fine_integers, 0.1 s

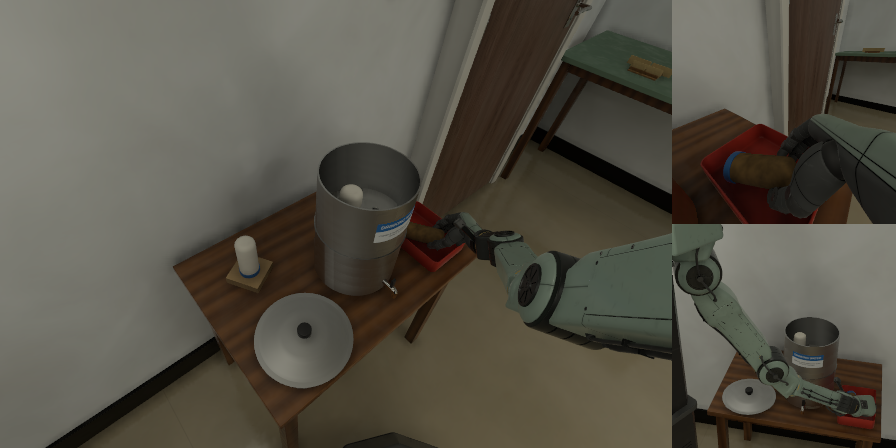R 653 -239 673, 39 43 -82, 74 -68 0, 44, tips 19 25 149, 30 88 150, 9 87 150, -14 51 68. Base. Camera 101 247 1434, 64 -21 -74, -23 -97 7
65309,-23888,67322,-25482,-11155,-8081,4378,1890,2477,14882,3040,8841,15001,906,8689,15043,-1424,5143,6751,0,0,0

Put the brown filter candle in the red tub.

65310,-23899,67313,-25512,-10994,-8025,4492,1919,2423,14851,2940,8941,15001,906,8788,15040,-1426,5139,6760,-2,0,-1
